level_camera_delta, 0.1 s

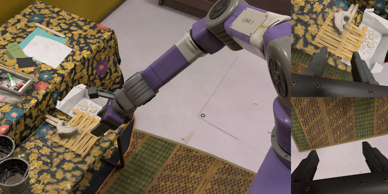R 577 1051 847, 0 100 0, -87 0 50, 94. L -87 1010 937, -49 84 23, 23 -13 96, 52. Camera 1092, 3 69 72, 100 -4 0

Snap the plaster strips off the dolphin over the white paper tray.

R500500500 L455511499505510514500
